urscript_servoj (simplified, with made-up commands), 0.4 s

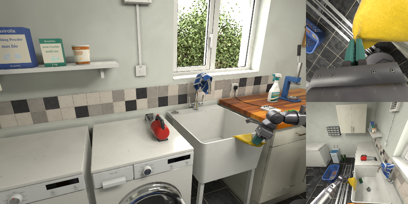R joints 26 21 22 0 -66 -168, 514 -229 874, 36 -18 -91, -61 -79 -9, 2. Torso joints 571. Base. Camera 1360 453 1445, -27 -91 -31, -96 29 -3
servoj([0.4603, 0.021, 0.022, 0.0047, -1.1553, -2.9318])
rq_move(249)
set_torso([0.571])
set_base([0.000, 0.000, 0.0000])

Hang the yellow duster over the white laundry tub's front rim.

servoj([0.4608, 0.020, 0.021, 0.0059, -1.1415, -2.9333])
rq_move(254)
set_torso([0.523])
